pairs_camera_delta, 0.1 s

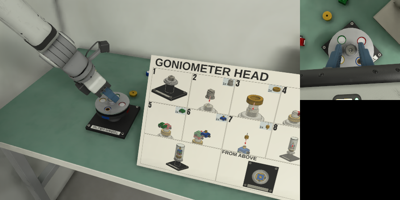R -121 -16 687, 43 46 78, 59 51 -63, 34. Base. Camera 527, 0 -77 -63

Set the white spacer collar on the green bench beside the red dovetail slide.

position x=+0 y=-1 z=+0 grip=-34 | base forward=+0 left=+0 turn_left=+0.0
